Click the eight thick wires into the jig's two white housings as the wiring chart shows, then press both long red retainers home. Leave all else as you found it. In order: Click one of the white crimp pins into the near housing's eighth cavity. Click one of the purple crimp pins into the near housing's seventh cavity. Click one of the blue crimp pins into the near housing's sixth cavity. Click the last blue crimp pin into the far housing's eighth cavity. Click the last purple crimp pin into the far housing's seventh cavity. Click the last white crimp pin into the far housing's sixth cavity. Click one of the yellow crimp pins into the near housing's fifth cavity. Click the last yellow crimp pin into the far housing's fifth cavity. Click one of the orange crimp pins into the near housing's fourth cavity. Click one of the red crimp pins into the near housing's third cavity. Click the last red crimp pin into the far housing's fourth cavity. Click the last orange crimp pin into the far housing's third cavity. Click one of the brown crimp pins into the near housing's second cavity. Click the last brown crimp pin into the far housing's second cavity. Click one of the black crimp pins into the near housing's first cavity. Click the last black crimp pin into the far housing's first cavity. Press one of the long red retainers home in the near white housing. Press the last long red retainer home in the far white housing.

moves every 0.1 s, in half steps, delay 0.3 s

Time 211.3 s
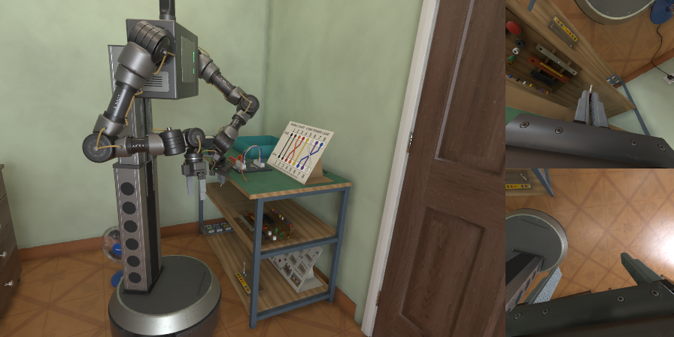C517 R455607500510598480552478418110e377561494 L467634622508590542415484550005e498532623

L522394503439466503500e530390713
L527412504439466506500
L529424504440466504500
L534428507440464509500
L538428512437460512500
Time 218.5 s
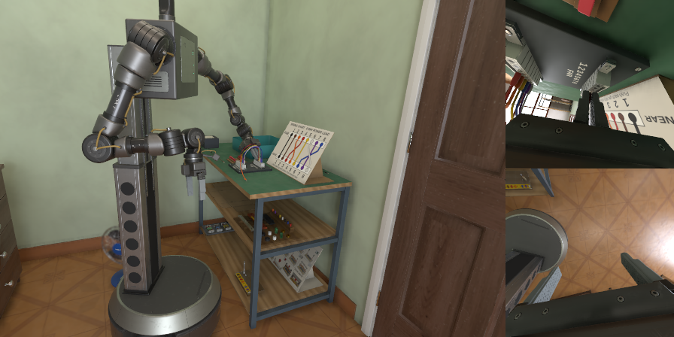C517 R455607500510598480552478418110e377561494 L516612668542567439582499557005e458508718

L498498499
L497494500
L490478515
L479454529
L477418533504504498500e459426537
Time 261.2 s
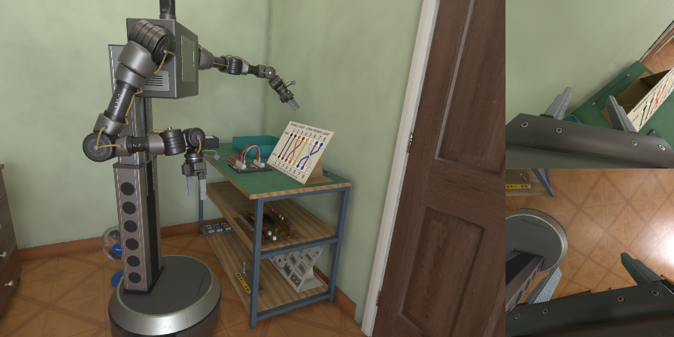C517 R455607500510598480552478418110e377560494 L577541727567571480459513410063e472480717

R500510500e500512500 L500510500e500510500
R500522500e499524502 L500520500e500520500
R500532500e499538502 L500532500e500532500
R500542500e500542500 L500542500e500542500
R500552500e502544494 L500552500e500550500
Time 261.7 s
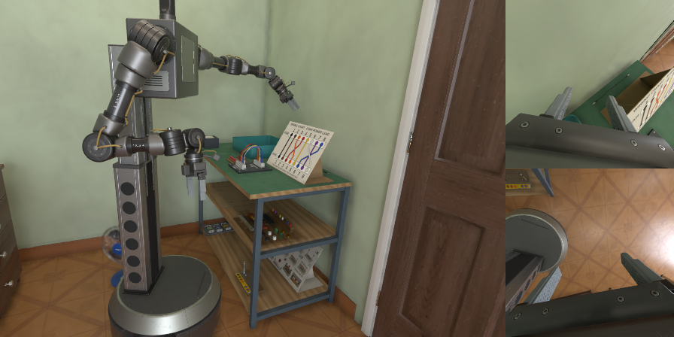C517 R455608500510598480552478418110e377562494 L576542727567571480459513410063e472482717

R500554500e503544490 L500554500e501550498
R500550500e502544494 L500550500e500546500
R500544500e500544500 L501544498e500544500
R500544500e499544502 L498542499e500544500
R498544499e500544500 L498544499e500544500
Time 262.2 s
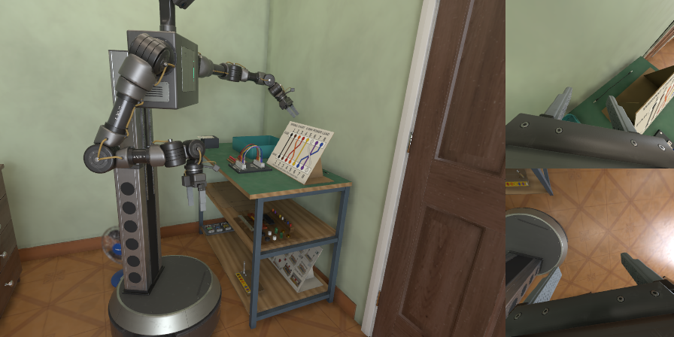C517 R455620500510598480552478418110e377573492 L576554727567571480459513410063e472494717

R498542499e499544502 L500542500e500542500
R500544500e500544500 L500542500e500544500
R500542500e500544500 L500542500e500544500
R501544498e500544500 L500544500e500544500
R500544500e500544500 L500544500e500544500
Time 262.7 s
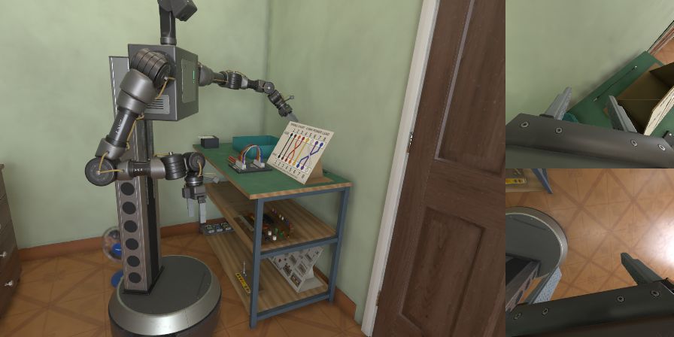C517 R455631500510598480552478418110e377584492 L577565727567571480459513410063e472505717

R500546500e500544500 L500544500e500544500
R500544500e500544500 L500544500e500544500
R500542500e499544502 L500540500e500542500
R500542500e499544502 L498542499e500544500
R498544499e500544500 L498544499e500544500
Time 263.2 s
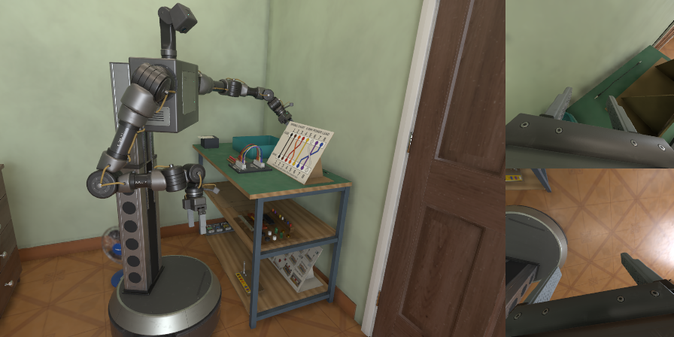C517 R455643500510598480552478418110e377596492 L576576727567571480459513410063e472516717

R498544499e500544500 L500544500e500544500
R500542500e499544502 L500542500e500544500
R500536500e498544506 L500536500e500540500
R500526500e496540512 L500526500e499532502
R500514500 L500512500
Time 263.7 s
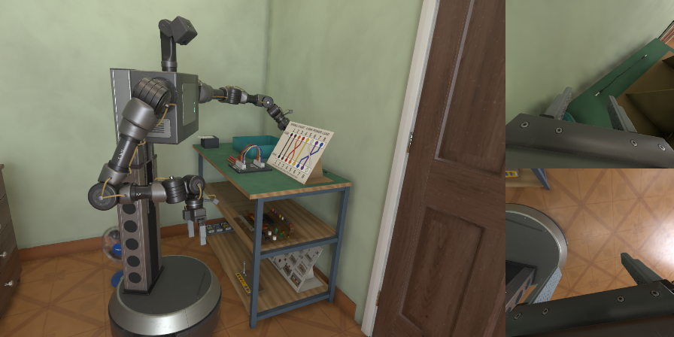C517 R455654500510598480552478418110e377607492 L576587727567571480459513410063e472527717

hold
hold
hold
hold
hold
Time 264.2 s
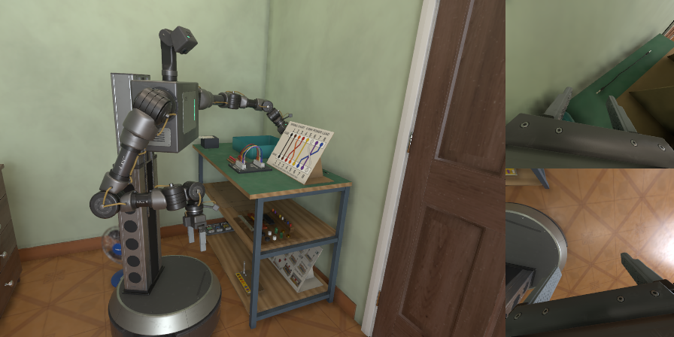C517 R455658500510598480552478418110e377612494 L576592727567571480459513410063e471531717

L504518483
L510540468
L518562451497500500500
L521572446
L520574451
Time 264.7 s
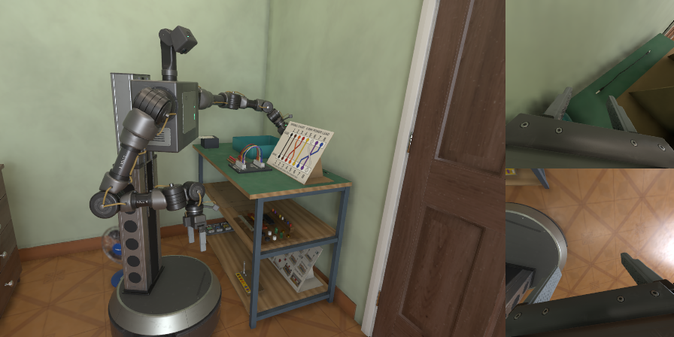C517 R455658500510598480552478418110e377612494 L577595724567571480459513410063e472533717

L517566463
L513552478
L511538491
L507522497
hold
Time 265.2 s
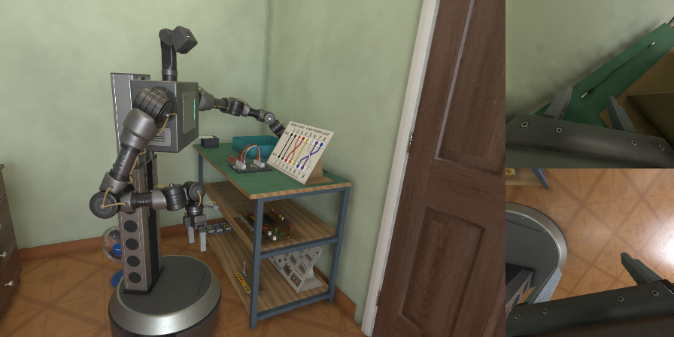C517 R455658500510598480552478418110e377612494 L582612713567571479459512410063e477542712

hold
hold
hold
L515510496500500500470
L530522492
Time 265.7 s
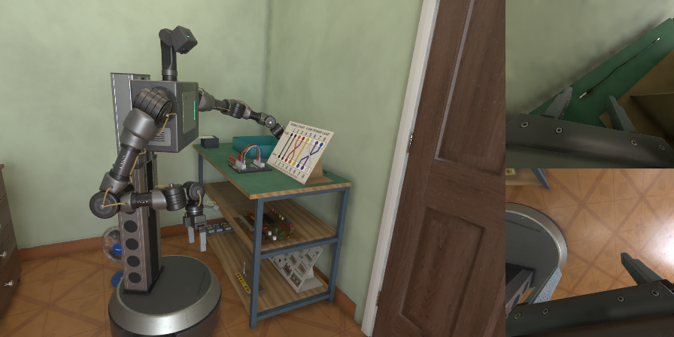C517 R455658500510598480552478418110e377612494 L583615713567571479459512409063e478544711

L535526488
L529518491502498501500
L515508496
hold
hold
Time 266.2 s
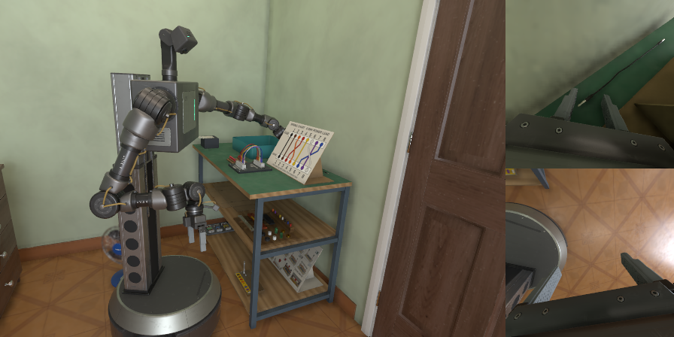C517 R455658500510598480552478418110e377612494 L589619711567571479459512409033e486547704

hold
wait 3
L500502500
L500506500
L500510500
L500510500
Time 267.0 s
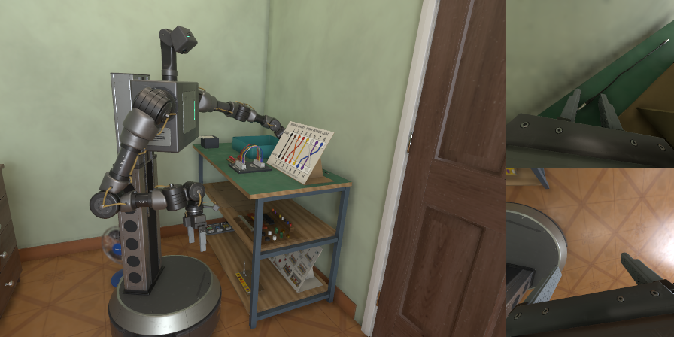C517 R455658500510598480552478418110e377612494 L589619711567572480460512409033e486547703

L500510500
L500510500
L500510500
L500500500
hold
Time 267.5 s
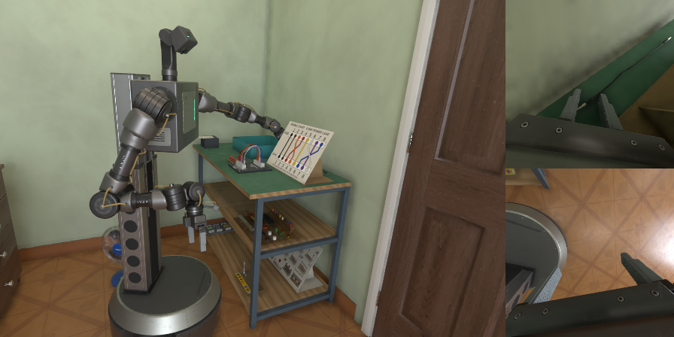C517 R455658500510598480552478418110e377612494 L589621711567571480460512409034e487549702

hold
hold
hold
hold
L500502500
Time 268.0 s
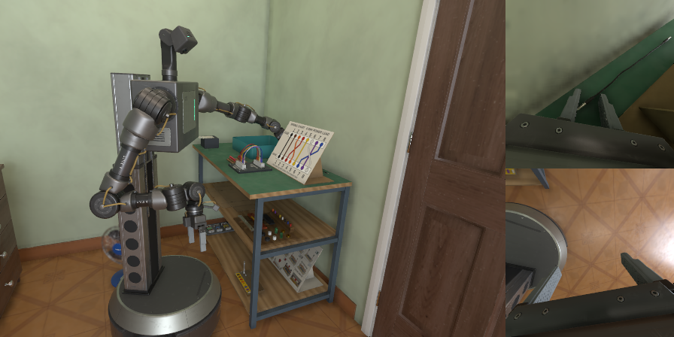C517 R455658500510598480552478418110e377612494 L589621711567571480460512409034e487549702

L500506500500500500467
hold
hold
hold
hold
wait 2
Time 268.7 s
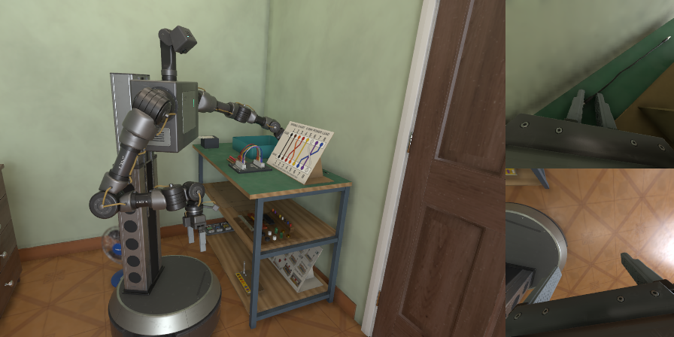C517 R455658500510598480552478418110e377612494 L589621711567571480460512409008e487549702

hold
hold
hold
hold
hold
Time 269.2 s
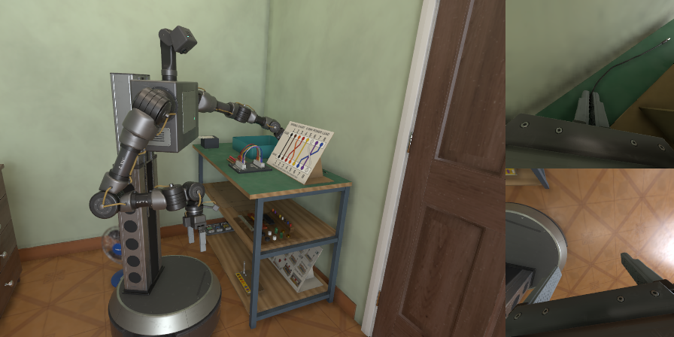C517 R455658500510598480552478418110e377612494 L589621711567571480460512409005e487549702

L491482506
L484456513
L474422526
L466404537
L461396544
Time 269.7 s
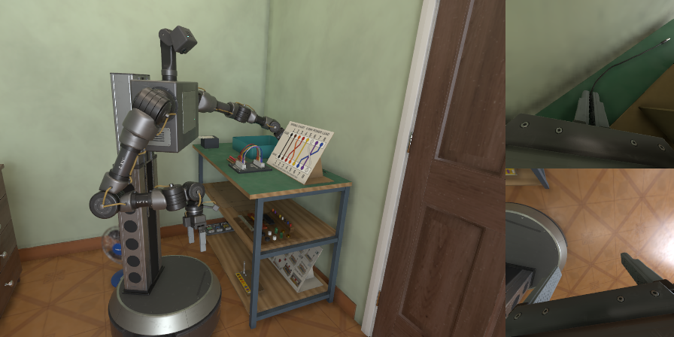C517 R455658500510598480552478418110e377612494 L589619712567572480460512409005e484546705

L465400546
L470412542
L473426535
L480442525
L487460518
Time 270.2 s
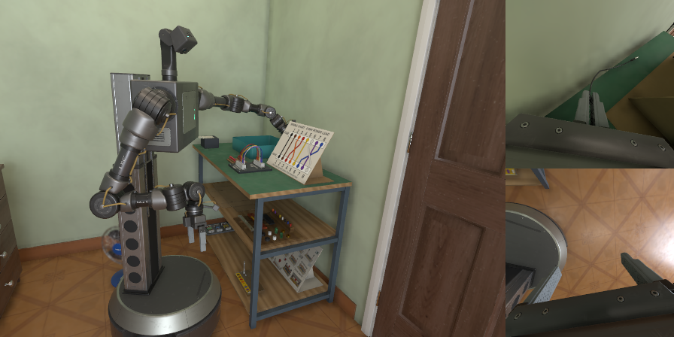C517 R455658500510598480552478418110e377612494 L580596722567571480460512409005e474532716

L495480511
L498494503
hold
hold
hold
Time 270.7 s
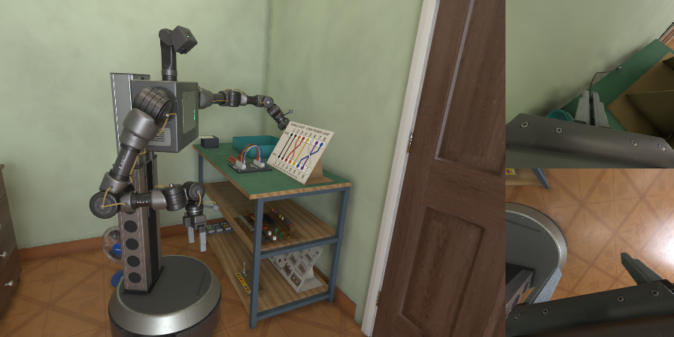C517 R455658500510598480552478418110e377612494 L576585727567572480460512409005e471528717

R500494500 L501494498
R500484500e500484500 L501484498e500484500
R500474500e500470497 L500472500e500472500
R498462499e501458496 L500462500e500460500
R500454500e500458503 L498454499e500456500
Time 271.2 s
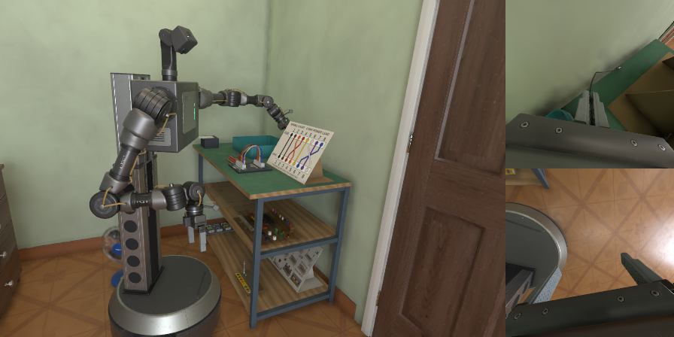C517 R455657500510598480552478418110e377611494 L577584727567571480460512409005e471527718

R500444500e497456510 L500444500e500450500
R500448500e500456507 L500448500e500452500
R498452499e499456502 L500452500e500454500
R501458498e501456498 L501456498e500458500
R501456498e501456498 L500454500e500456500
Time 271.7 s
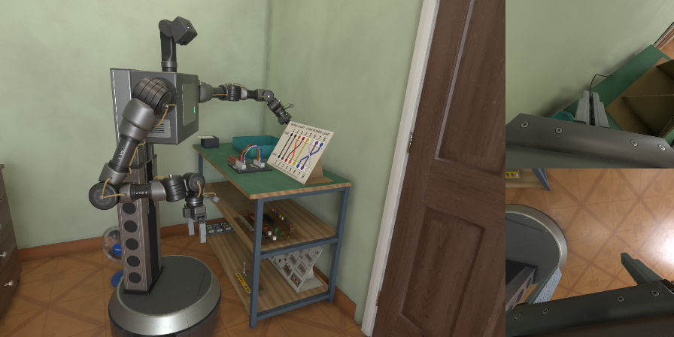C517 R455646500510598480552478418110e377600495 L576573727567571480460512409005e471516718

R500456500e500456500 L500456500e500456500
R500456500e501456498 L500456500e499456502
R500456500e500456500 L500456500e499456502
R500458500e501456498 L500458500e499456502
R500456500e500456500 L500456500e500456500
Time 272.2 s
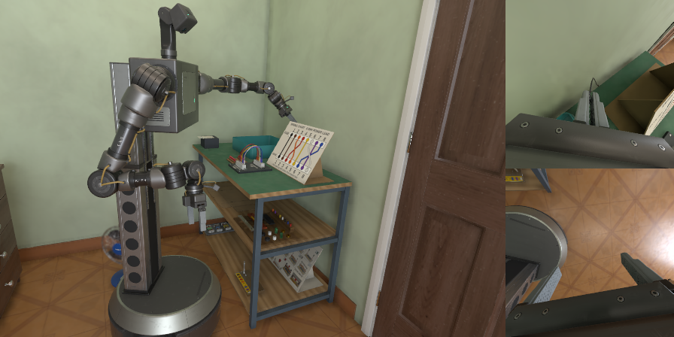C517 R455635500510598480552478418110e377589495 L577562727567572480460512409005e471505718

R500456500e500456500 L498454499e500458500
R500454500e500456500 L498454499e500456500
R500456500e500456500 L500456500e500456500
R500458500e500456500 L501458498e500456500
R500458500e500454500 L501456498e500456500
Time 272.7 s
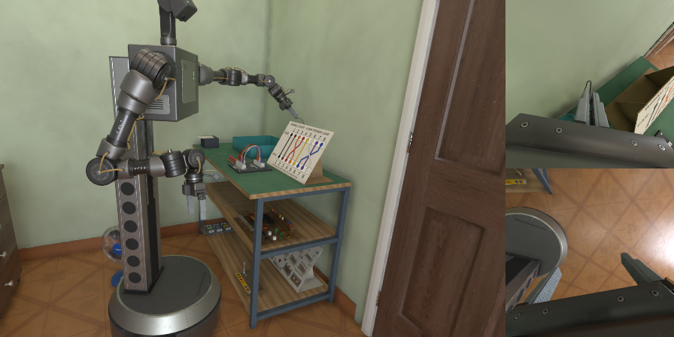C517 R455624500510598480552478418110e377578495 L576551727567572480460512409005e471493718

R500456500e500454497 L500454500e500456500
R498454499e498456499 L499454502e500456500
R498456499e500458500 L500458500e500456500
R500464500e501458496 L500462500e500460500
R501474498e504458488 L501472498e500466500
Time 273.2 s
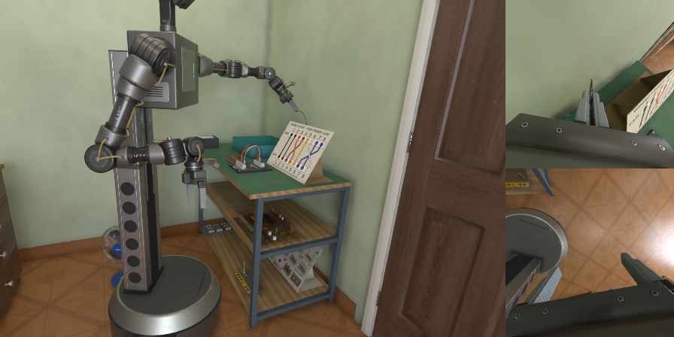C517 R455613500510598480552478418110e377567495 L576539727567572480460512409005e471482718

R501486498e503472490 L500484500e500480500
hold
L500500500
hold
hold
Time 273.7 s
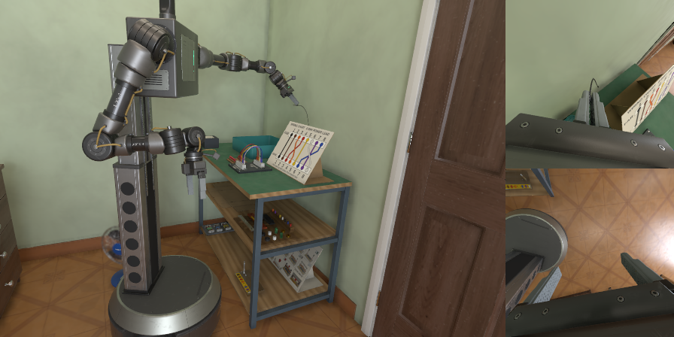C517 R455606500510598480552478418110e377559493 L576533727567572480460512409005e472475717

hold
hold
hold
hold
hold
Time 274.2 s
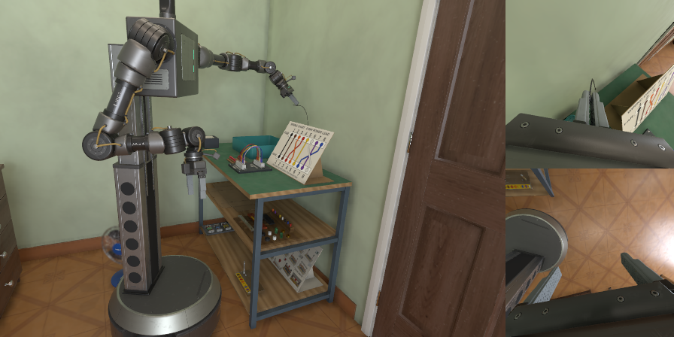C517 R455606500510598480552478418110e377559493 L577533727567572480460512409005e472476717

hold
hold
hold
hold
hold
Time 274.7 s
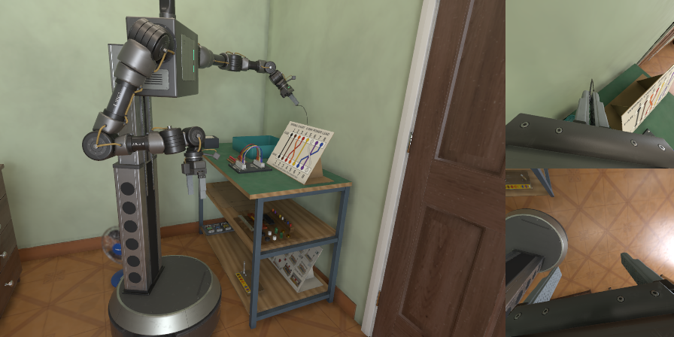C517 R455606500510598480552478418110e377559494 L577533727567572480460512409005e472476717

hold
hold
hold
hold
hold
